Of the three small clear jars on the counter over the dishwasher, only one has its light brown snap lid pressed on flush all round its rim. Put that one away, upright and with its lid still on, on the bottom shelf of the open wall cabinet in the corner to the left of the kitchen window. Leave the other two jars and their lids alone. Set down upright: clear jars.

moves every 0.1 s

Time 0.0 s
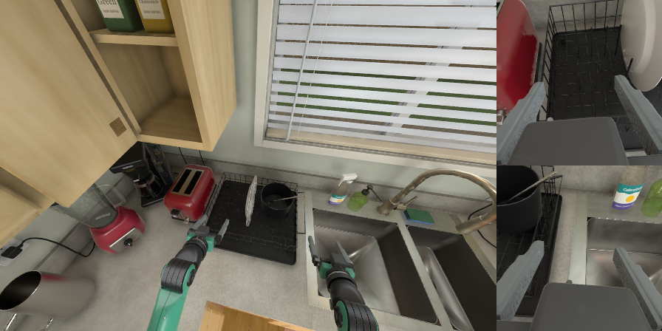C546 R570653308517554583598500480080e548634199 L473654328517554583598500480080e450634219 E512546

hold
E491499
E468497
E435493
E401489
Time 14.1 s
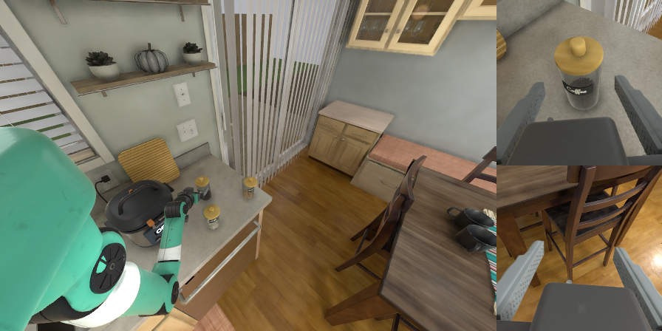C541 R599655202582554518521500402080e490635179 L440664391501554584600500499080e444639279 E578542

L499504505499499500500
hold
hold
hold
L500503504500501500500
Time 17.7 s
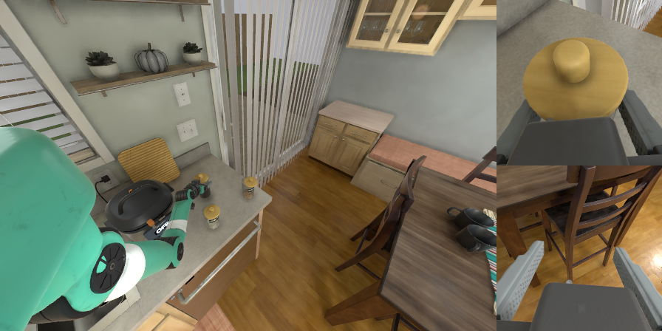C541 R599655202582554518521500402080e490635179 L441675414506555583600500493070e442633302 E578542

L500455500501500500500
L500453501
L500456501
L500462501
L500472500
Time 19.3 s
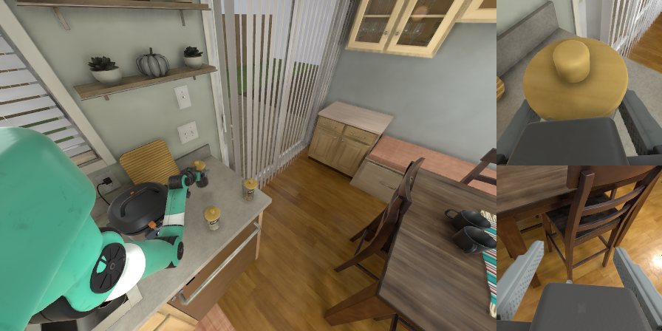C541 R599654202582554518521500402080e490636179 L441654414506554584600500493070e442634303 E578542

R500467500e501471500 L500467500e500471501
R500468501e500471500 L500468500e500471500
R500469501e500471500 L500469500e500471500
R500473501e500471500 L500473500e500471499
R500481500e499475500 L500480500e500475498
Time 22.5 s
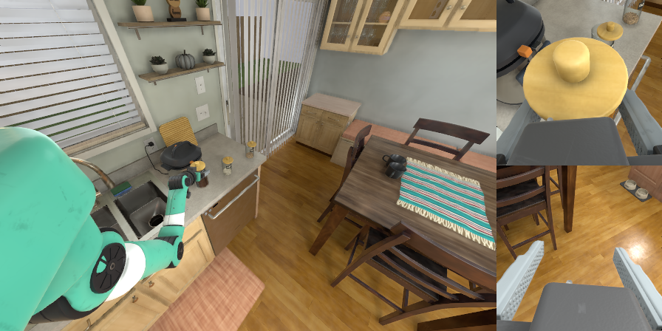C542 R599655202582554518521500402080e490635179 L441655414506554584600500493070e442632303 E578542

B487467498
B490474498
B493482498
B496489499
B498496501
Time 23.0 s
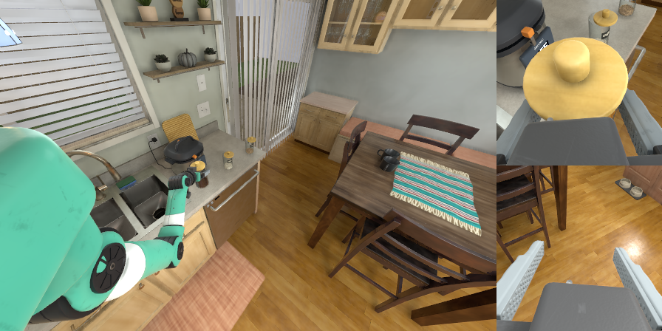C542 R599655202582554518521500402080e490635179 L441655414506554584600500493070e442633303 E578542

B495498506
B489497514
B482493524
B475490533
B468487541
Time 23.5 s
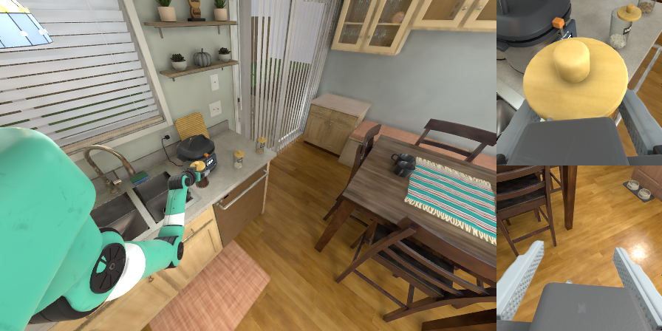C541 R599655203582554518521500402080e490635179 L441655414506554584600500493070e442633303 E578542

B462484549
B457481556
B453479563
B449478568
B446476573
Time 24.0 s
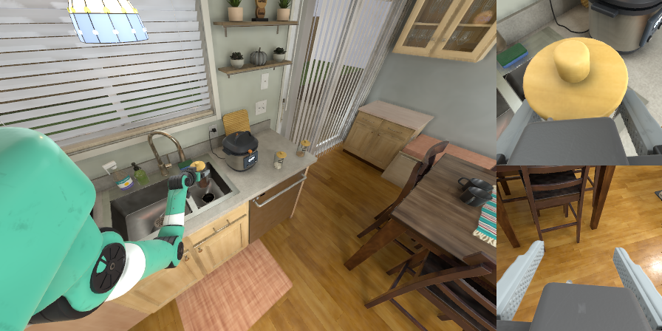C541 R599655203582554518521500402080e490635179 L441655414506554584600500493070e442633303 E578542

B443474577
B441473580
B439473581
B439473581
B439473581
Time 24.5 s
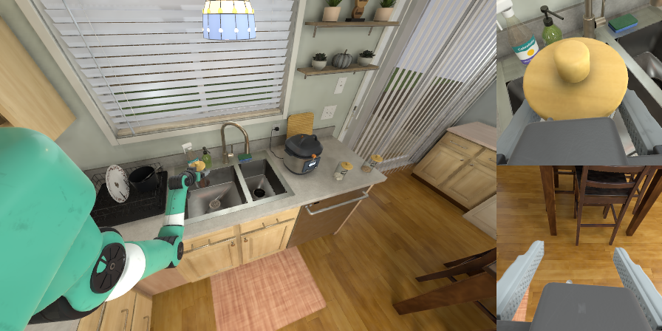C541 R599655203582554518521500402080e490635179 L441655414506554584600500493070e442632303 E578542

B441473580
B442474578
B445475574
B448477569
B452479563
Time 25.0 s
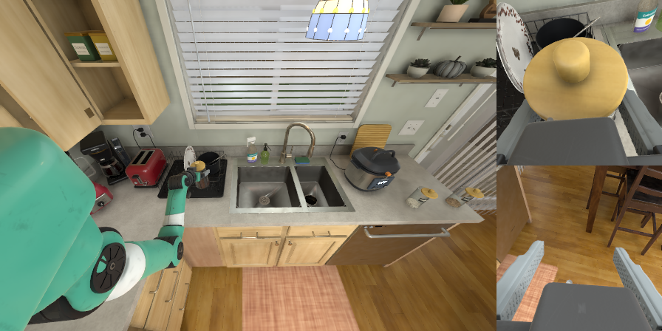C541 R599655202582554518521500402080e490635179 L441655414506554584600500493070e442632303 E578542

B457482557
B463485551
B468487543
B474489535
B480492526
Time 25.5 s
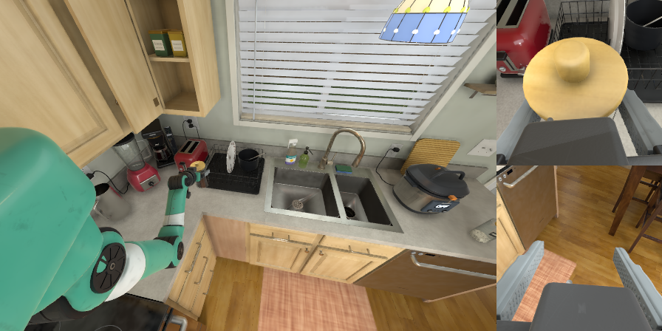C541 R599655202582554518521500402080e490635179 L440655414506554584600500493070e442632303 E578542

B487495517
hold
hold
hold
hold
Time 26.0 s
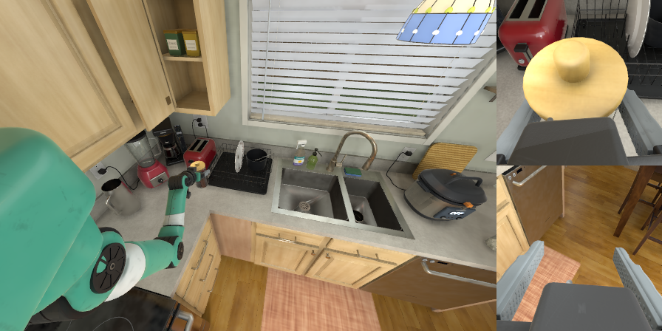C541 R599655202582554518521500402080e490635179 L441655414506554584600500493070e442633303 E578542

hold
L499497505
L499494511501499500500
L497487522501498500500
L496481532502497500500
L494472542502496500500
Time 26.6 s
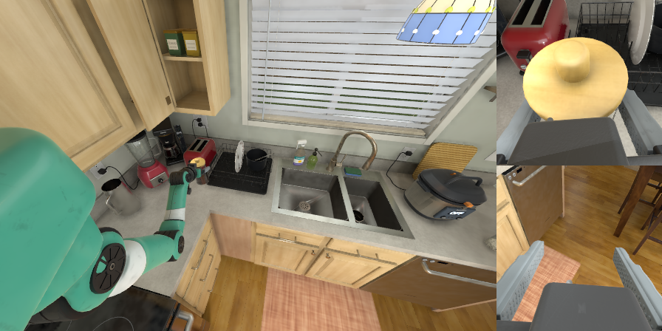C541 R599655202582554518521500402080e490635179 L440652419505553584600500495070e442630308 E578542

L493465549503496500500
L492458551503496500500
L492453551503496500500
L492449548503497500500
L492445545503497500500
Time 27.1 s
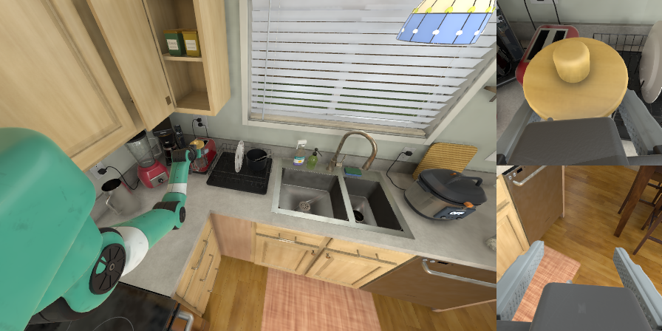C541 R599655202582554518521500402080e490635179 L437636439500550587600500500070e441616326 E578542

L492442540502497500500
L492439536502497500500
L492437531
L492435527501498500500
L493433522500498500500
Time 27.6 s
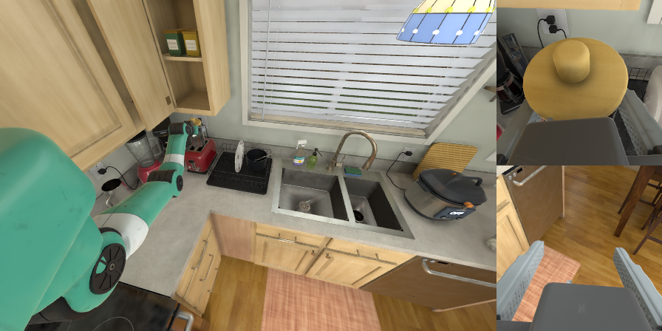C541 R599655202582554518521500402080e490635179 L434612454497548588600500503070e440595340 E578542

L493432518500498500500
L494433513499498500500
L494437509498498500500
L496444504498498500500
L497453502498498500500
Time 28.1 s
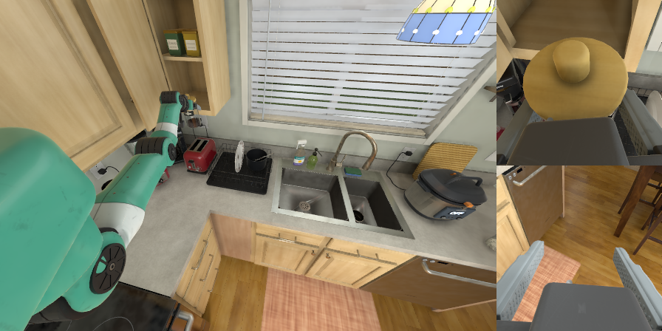C541 R599655202582554518521500402080e490635179 L431587459495550587600500506070e439570347 E578542

L498465500
L499475499
L499486499
hold
hold
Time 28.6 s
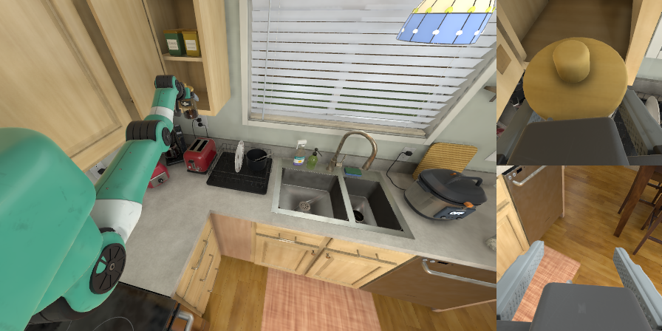C541 R599655202582554518521500402080e490635179 L431577459494551586600500507070e439560347 E578542

hold
hold
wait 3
L501499501
hold
hold
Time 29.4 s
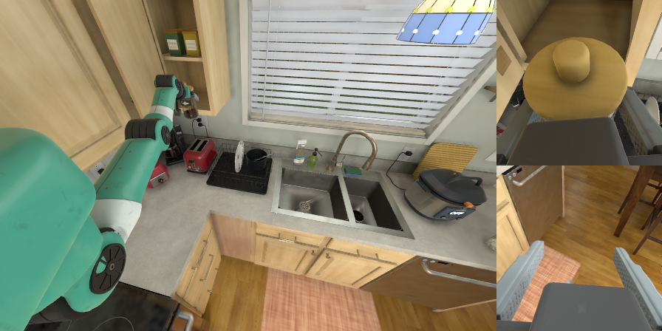C541 R599655202582554518521500402080e490635179 L431577459494551586600500507070e439559347 E578542

hold
hold
B500501500
B501507500
B502519500
B504532500
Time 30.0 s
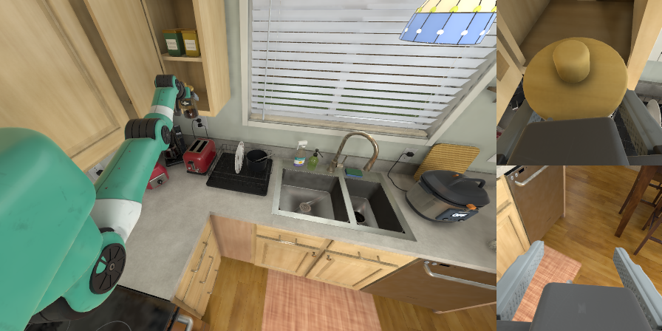C542 R599655202582554518521500402080e490635177 L431577459494551586600500507070e439559345 E578542

B505544500
B506553500
B507560500
B507562500
B507561500
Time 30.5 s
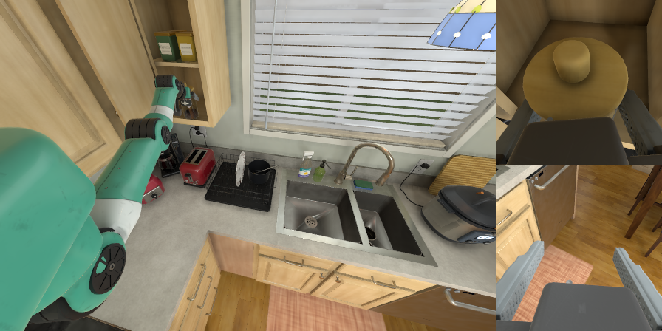C541 R599655203582554518521500402080e490635176 L431577459494551586600500507070e439559344 E578542

B506557500
B506550500
B505540500
B503528500
B501515500
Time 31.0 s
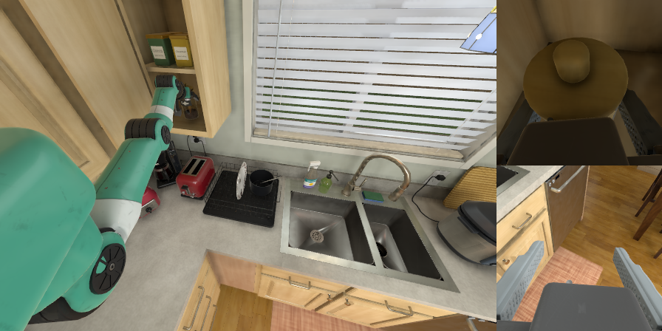C541 R599655203582554518521500402080e490635178 L431576459494551586600500507070e439559346 E578542

hold
hold
hold
hold
hold
L500503499499500500500
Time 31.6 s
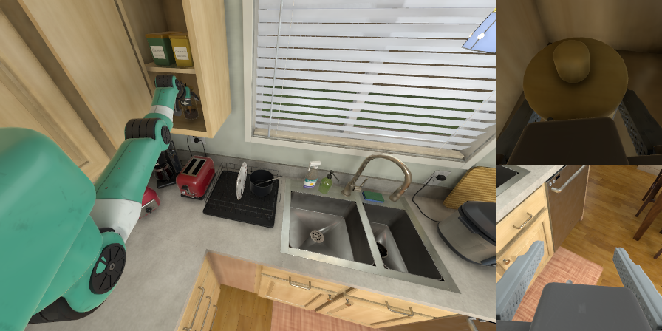C541 R599655202582554518521500402080e490635179 L431577459494551586600500507070e439559347 E578542

L500507498497500500500
L500512497
L500514498497500500500
L500513498
L500509499
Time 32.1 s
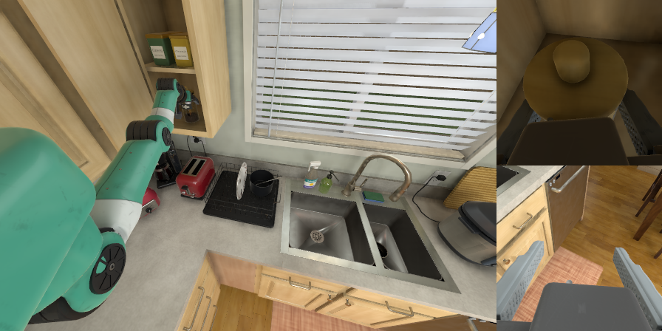C541 R599655202582554518521500402080e490635179 L431581458494553584600500507070e439560347 E578542

L500505500499500500500
hold
hold
hold
hold
hold
